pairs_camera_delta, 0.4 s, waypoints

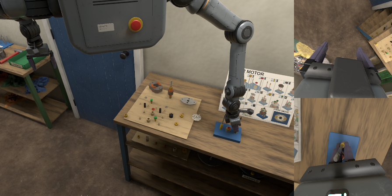R 511 176 1214, 36 71 60, -3 65 -76, 13. L -555 -170 1139, 1 75 66, 98 -15 16, 94. Base. Camera 995, -1 -75 -66

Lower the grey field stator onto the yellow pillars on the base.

R: position x=+0 y=-3 z=-2 rotation rx=+0.0 ry=-0.1 rz=+0.1 grip=+10 | L: position x=+0 y=+0 z=+0 | base forward=+0 left=+0 turn_left=+0.0
